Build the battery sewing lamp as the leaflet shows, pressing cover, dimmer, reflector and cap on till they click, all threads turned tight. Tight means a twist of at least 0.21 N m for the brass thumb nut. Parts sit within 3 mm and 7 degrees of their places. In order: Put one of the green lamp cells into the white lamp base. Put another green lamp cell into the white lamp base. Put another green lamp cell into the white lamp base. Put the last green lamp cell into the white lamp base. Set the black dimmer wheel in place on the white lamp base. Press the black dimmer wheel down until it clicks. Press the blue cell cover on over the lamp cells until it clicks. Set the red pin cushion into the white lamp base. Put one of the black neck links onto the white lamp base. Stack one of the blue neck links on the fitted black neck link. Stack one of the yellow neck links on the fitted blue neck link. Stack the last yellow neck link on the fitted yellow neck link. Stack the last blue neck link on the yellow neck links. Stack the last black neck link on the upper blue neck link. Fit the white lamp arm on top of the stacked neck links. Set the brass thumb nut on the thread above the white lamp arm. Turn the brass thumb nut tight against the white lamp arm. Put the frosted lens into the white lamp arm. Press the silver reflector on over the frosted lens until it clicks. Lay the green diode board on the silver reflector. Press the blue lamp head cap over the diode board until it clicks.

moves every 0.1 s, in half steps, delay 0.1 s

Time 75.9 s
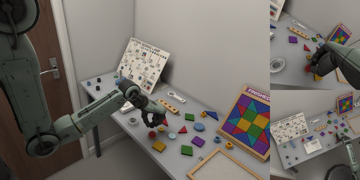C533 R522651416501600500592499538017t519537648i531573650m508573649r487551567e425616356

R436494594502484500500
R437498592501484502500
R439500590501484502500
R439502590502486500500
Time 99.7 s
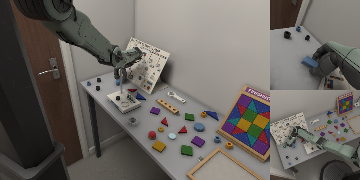C533 R478666545500600500423500564023t520533648i531575650m508575649r487548579e471582455

Rt505543481i497478491m499479490r500500497
Ri497478492r500500497
Rr500500497
R500494500m497479490r500500497
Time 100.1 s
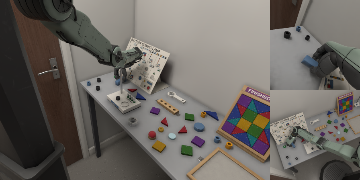C533 R478666545500600500423500564021t520535648i531575650m510575649r487548573e471582455

R502470499500502500500r500501497
R507446498500504500500
R519436490500510500500r499501497
R530436485500518500500
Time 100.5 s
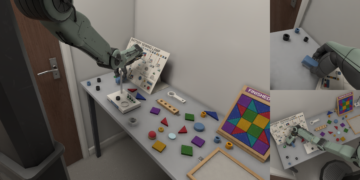C533 R479658544500600500425500566021t520535648i531575650m509575649r487549570e470587450

R535440482500522500500
R530458470500528500500r500502499
R525478457500536500500
R521490447498542501500
